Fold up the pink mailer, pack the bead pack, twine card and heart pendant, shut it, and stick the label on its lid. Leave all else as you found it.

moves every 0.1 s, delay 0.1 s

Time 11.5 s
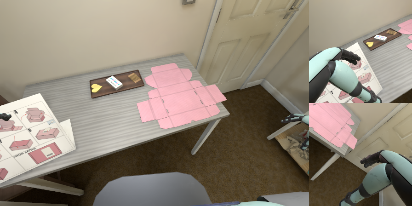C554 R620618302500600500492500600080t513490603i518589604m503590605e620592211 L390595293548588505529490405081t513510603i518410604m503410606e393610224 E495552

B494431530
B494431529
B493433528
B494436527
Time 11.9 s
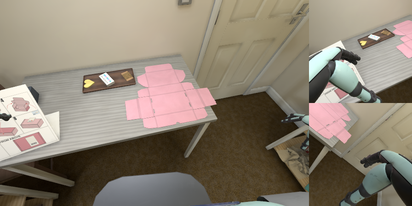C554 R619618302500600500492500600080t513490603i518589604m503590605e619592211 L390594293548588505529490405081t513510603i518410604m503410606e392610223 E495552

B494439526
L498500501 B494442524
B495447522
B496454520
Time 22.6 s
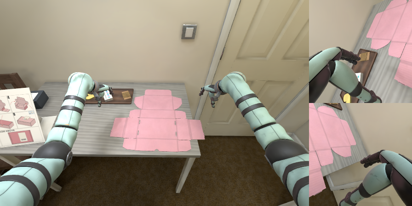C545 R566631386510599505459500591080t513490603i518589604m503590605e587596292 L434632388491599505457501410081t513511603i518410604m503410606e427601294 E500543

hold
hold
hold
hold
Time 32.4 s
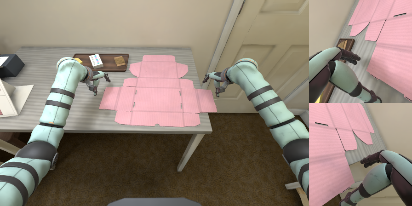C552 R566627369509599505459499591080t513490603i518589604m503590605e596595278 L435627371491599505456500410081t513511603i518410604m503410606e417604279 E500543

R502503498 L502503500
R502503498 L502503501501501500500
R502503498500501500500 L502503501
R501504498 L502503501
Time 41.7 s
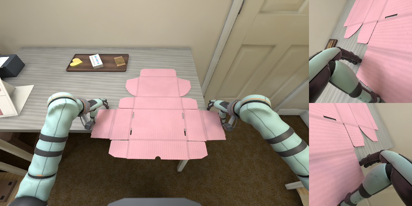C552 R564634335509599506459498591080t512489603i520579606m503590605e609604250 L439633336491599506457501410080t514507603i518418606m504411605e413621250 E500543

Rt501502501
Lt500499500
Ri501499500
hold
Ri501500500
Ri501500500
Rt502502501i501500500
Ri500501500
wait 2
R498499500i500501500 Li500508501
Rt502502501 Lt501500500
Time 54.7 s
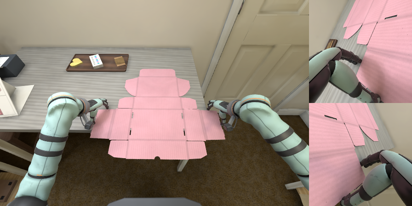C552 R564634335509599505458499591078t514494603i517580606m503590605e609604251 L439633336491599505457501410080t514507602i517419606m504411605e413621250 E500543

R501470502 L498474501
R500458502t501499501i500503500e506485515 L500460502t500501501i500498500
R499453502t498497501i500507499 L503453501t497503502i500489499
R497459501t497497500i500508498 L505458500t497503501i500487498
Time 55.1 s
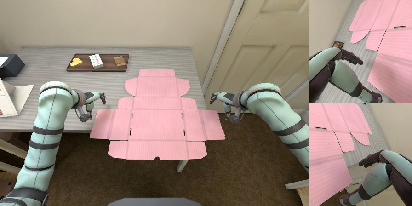C552 R565620336509599506458499591080t516493603i518583606m503590605e612600254 L439620336491599505457501410078t516508603i518423607m504411605e413618255 E500543

R496469500t498497500 L504469499i500491498
R497483500 L502483499t499501500
hold
R500498499 L500498499
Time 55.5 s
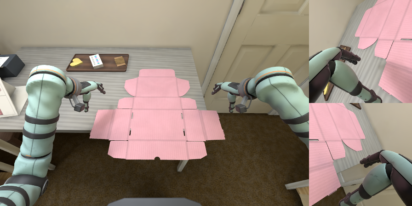C552 R563610336509599505458499591080t513490603i518588605m503590605e614593260 L441610336491599505457500410081t513511603i518412604m504411605e411613264 E500543

Li500499500
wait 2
R499499499
hold
B498499499
B493494497
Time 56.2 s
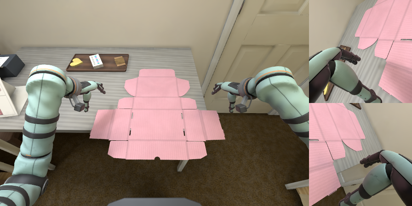C552 R564610336509599505458499591080t513490603i518588605m503590605e614593260 L441610336491599505457500410081t513511603i518412605m504411605e411613264 E500543

B487490496
B488491496
hold
hold
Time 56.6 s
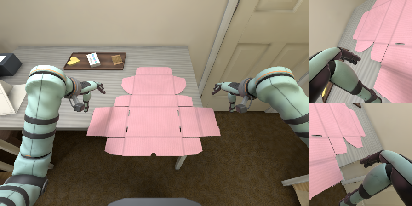C552 R563610336509599506458499591080t513490603i518588605m503590605e613593260 L441609336491599505457500410081t513511603i518412605m504411605e411614264 E500543

hold
hold
hold
hold
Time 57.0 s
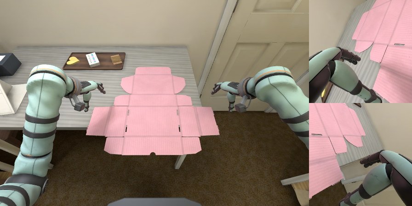C552 R564610336509599505458499591080t513490603i518588605m503590605e614593259 L441610336491599504457500410081t513511603i518412605m504411605e412613263 E500543

hold
hold
hold
hold
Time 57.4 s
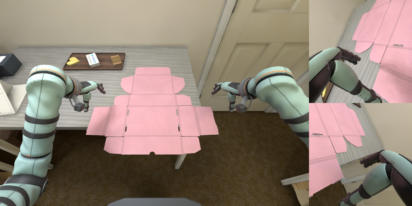C552 R563610336509599505458499591080t513490603i518588605m503590605e614593260 L441610336491599505457500410081t513511603i518412605m504411605e411613264 E500543

hold
hold
hold
hold
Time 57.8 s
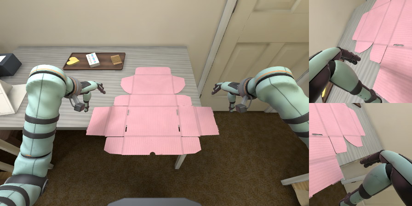C552 R563610336509599505458499591080t513490603i518588605m503590605e614593260 L441610336491599505457500410081t513511603i518412605m504411605e411613264 E500543

hold
Lt502499501i500498499
Lt522485502i501492497m500495499
Lt545459494i503479489m500486497
Lt547436478i504472482m500472490
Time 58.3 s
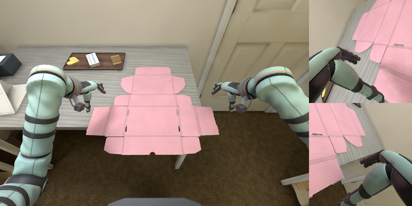C552 R563610336509599505458499591080t513490603i518588605m503590605e614593260 L441610336491599505457500410080t536497605i519404601m504405605e411613264 E500543

Lt522425463i504477481m500472487
Lt493438465m500477485
Lm500488490
Lt485485492m500494494
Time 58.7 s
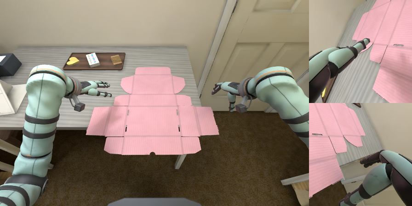C552 R564610336509599505458499591080t513490603i518588605m503590605e614593260 L441610336491599505457500410031t560423567i522383586m504375590e411613264 E500543

Lt492495498i500497496m500497497
Lt494497499m500499498
hold
Lt498499500
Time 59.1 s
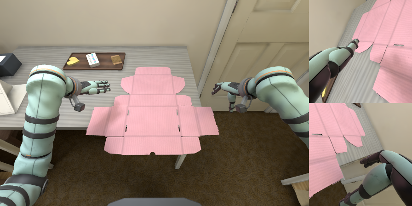C552 R563610336509599505458499591080t513490603i518588605m503590605e614593260 L441610336491599505457500410024t548414563i522383585m504372587e411613264 E500543

Lm500501500
Lt500499499
Lm500497496
hold
hold
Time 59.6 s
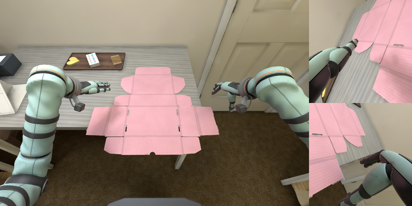C552 R563610336509599505458499591080t513490603i518588605m503590605e614593260 L441610336491599505457500410021t547413562i522383585m504375590e411613264 E500543

Lt501500500
hold
Lm500501500
Lm500497496
Lm500497496
Lt499500501
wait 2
R500498503497503504500 L504502492500503499500t501500500
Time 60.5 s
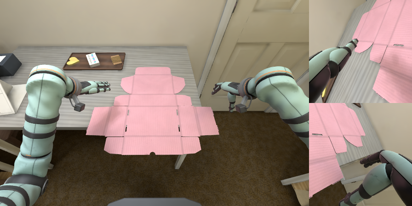C552 R563610336509599505458499591080t513490603i518588605m503590605e614593260 L441610336491599505457500410022t547413563i522382585m504374589e411613264 E500543

R500497509491508512500 L511508480500507498500
R500497514486513517500 L518513469500512497500t499500500
R500497516484515520500 L523517461500516496500t498499500e504517467
R500497517483516522500 L525520457500517495500t497499500e507518462
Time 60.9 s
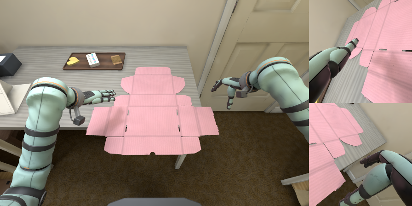C552 R563610340489599489471507595080t513490603i518588605m503590605e612591264 L447615327494600506445502416023t548413563i522382585m504374589e411617257 E500543

R500498517483516523500 L526520456500518495500t496498500e507515460
R499498517483517523500 L527520456500518495500t499500500i501497497e508513460
R499498517483517523500 L526521456499518495500t501500500e509511460
R499499516483516522500 L523522461499516495500t499500500e510508462
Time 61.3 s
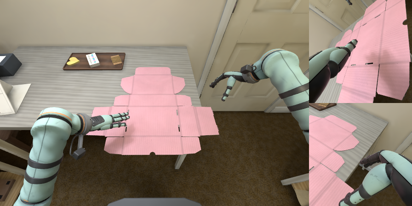C552 R561609348451582471490527596080t513490603i518588605m503590605e609589271 L459624308503600507425507434022t546412563i522381583m504374589e414624239 E500543

R500500516483516522500 L518524469499512496500t498499500i500498497e511505465
R499500516483517522500 L511526480500508498500e511504472
R499500515483517522500 L505526492t497499500i500500499e511503480
R498500515483516522500 L501518497i500501501e507501489
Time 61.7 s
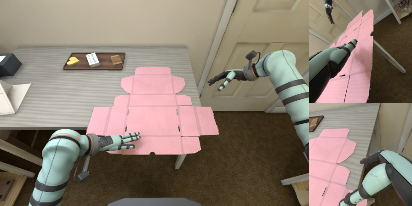C552 R560608356419550469499551586080t513490603i518588605m503590605e604589276 L466635296508599506416511447023t545412563i523379580m504374589e419627223 E500543

R498500515483516522500 L499507499t501500500m500501500e503500496
R497500514483517522500 L499501499t503501500m500497496
R497500513482517522500
R495502514483516522500 L499501499
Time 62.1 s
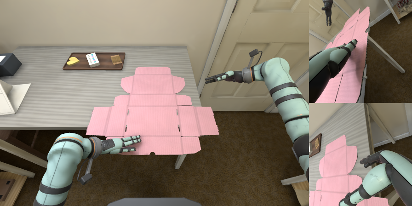C552 R559607363402511483497572569080t513490603i518588605m503590605e599591279 L466639296509599506416511447023t545412563i523380582m504374589e421627220 E500543

R493505515484516521500 L499504500t501500500m500497495
R489511514487513517500 L500506500
R485518513492508510500 L500507499t501500500m500498496
R484521512496504504500 L499507499499500500500t498499500
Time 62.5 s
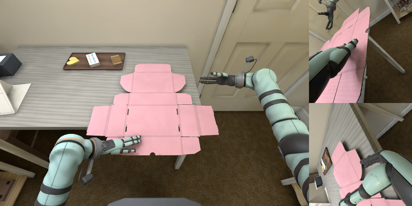C552 R555611371402481505486584553080t513490603i518588605m503590605e593594281 L466641296509599506416511447024t547413563i523380582m504372587e422627219 E500543

R485521510 L499507500m500498496
R480514506 L500505499t499500500m500499496
R473504502
R467499499 Lt501501500
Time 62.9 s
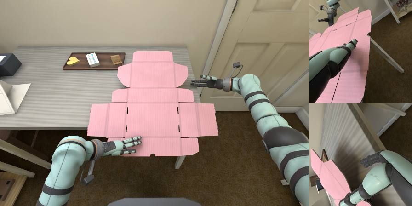C552 R545619375402479507486585551080t513490603i518588605m503590605e584595286 L466644296509599506416511447025t545412562i523380582m504370583e422627217 E500543

R463498498 Lm500501498
R461498498 Lt501500500m500501501
R463497498 Lm500502502
R473494497500499500500 L500495500m500502504
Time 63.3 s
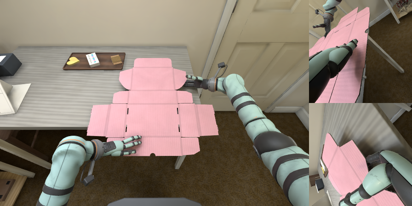C552 R531619375402480507486585551080t513490603i518588605m503590605e580598285 L466644296509599506416511447026t547413563i523380582m504369580e422627218 E500543

R487488496499498501500 L500489500
R496488497499498501500 L504486502499497498500m500502504e504501507
R499493498i499502499 L510486505497492494500m500502504e507502508
L518488508494486490500e502501510
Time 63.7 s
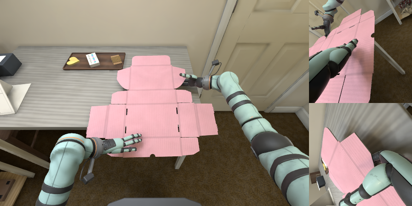C552 R525615374402479505484585550080t513490603i518587605m503590605e579599285 L468639298513599504420513442024t547413562i523380582m504371585e423627220 E500543

Ri500503499 L525490512492481486500e499500511
L530492517492478484500m500499500e502501512
Ri500504499 L533494520492477483500e507502513
Ri500502499 L534496520492478483500e512502512
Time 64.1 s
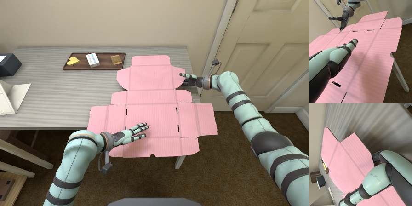C552 R525615374402479505484585550080t513489603i518590604m503590605e579599285 L480636304532595499443518420025t547413562i523380582m504371586e424627224 E500543

L533497519492479484500m500500499e516502511
L526501515495483487500m500499498e511501508
L515506509498490492500e501500505
L507510504499495496500m500499498e492499505
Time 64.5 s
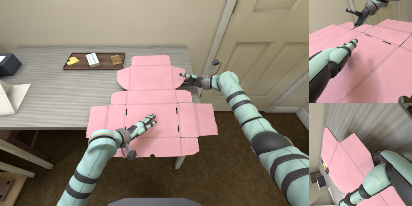C552 R525615374402479505484585550080t513489603i517588605m503590605e578599285 L493637312552586501472518406024t547413562i523380582m504372587e428628230 E500543

L502513501m500499499e486497505
L499515500m499499499e487497503
R500498499 L499517499m497500500e493499501
Ri501503499 L500514499m496501501
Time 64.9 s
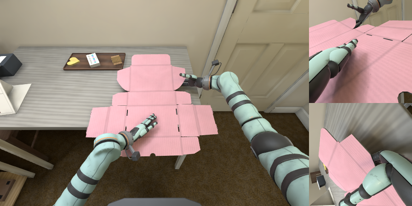C552 R525616374402479505484585550080t513489603i517589604m503590605e578599285 L494642313553585503474520406026t547413562i523380582m509367581e424628231 E500543

Lm495503504
R502490499497498499500 Lm493505506
R504479497493496499500 Li499500500m492505507
R506470494491495499500i500499500 Lm491506508
